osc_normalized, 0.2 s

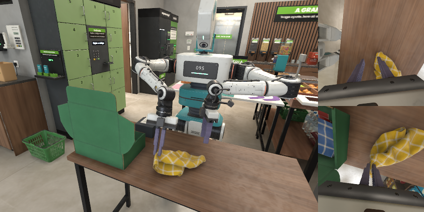R 613 -54 93, 31 0 -95, -18 98 -6, 10. L 412 112 102, 0 -5 -100, 91 41 -2, 49. Base. Camera 1186 205 558, -85 -38 -36, -42 91 2

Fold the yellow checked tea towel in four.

[0.000, 0.000, 0.000, 0.000, 0.000, 0.000, 0.92, 0.075, 0.019, -0.095, 0.027, -0.006, -0.153, 0.28, 0.000, 0.000, 0.000]
